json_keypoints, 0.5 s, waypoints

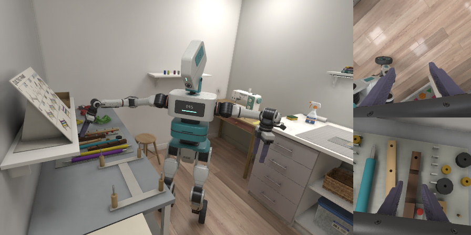R 274 -783 68, 32 -32 -89, -71 -70 -1, 44. L 301 451 174, 0 0 -100, 97 26 0, 80. Base. Camera 1283 189 709, -91 -22 -35, -26 96 7
{"right": {"points": [235.7, -745.2, 175.4, 297.0, -760.6, 68.5, 251.4, -805.6, 68.0]}, "left": {"points": [300.9, 451.0, 293.9, 349.3, 463.8, 173.8, 252.1, 438.1, 174.0]}, "base": [0.0, 0.0, 0.000]}

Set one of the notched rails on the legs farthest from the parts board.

{"right": {"points": [243.7, -751.7, 137.2, 304.9, -768.6, 30.5, 259.0, -813.3, 30.5]}, "left": {"points": [300.9, 451.1, 293.8, 349.3, 463.9, 173.7, 252.1, 438.2, 173.9]}, "base": [0.3, -0.1, 0.000]}
